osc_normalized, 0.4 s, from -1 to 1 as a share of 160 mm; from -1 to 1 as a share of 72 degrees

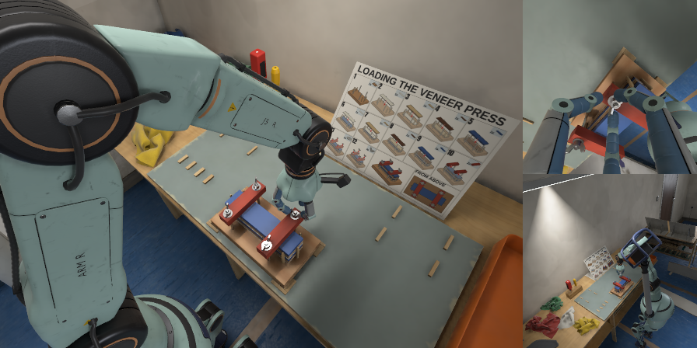R 385 -83 153, -1 0 -100, -100 -7 1, 27, tips 0 -20 147, 20 4 146, -17 16 147. Base. Camera 91 -270 741, 43 43 -79, 64 -76 -7

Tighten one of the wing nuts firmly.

[-0.013, 0.029, -0.001, 0.002, 0.004, 0.426, 0.62, 0.000, 0.000, 0.000, -0.007, 0.018, -0.003, 0.002, -0.027, -0.007, 0.000, 0.000, 0.000]
